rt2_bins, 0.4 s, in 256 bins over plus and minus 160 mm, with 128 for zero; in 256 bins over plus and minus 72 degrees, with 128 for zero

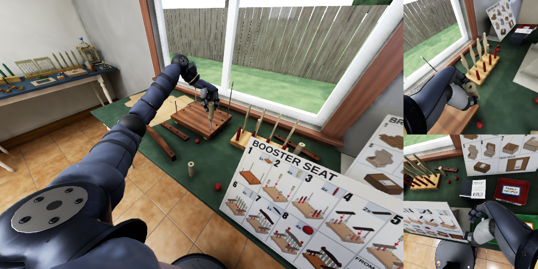R 375 -398 225, -20 73 -65, 85 -20 -49, 28, tips 15 25 124, 23 68 125, 7 68 126, -10 41 66, -21 39 60. L 617 286 234, -23 -30 -93, -78 63 -1, 12, tips 15 -27 124, 15 -63 125, 7 -45 63, -10 -43 56, -22 -42 51. Base. Head 31 42. Camera 122 43 563, 64 38 -67, 51 -86 0

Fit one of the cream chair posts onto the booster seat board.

0 128 128 128 128 128 128 183 128 128 128 128 128 128 128 128 128 128 128 128 128 128 128 161 141 122 128 128 132 255 128 128 128 128 128 128 128 128 128 128 128 128 128 128 128 128 128 128 128 128
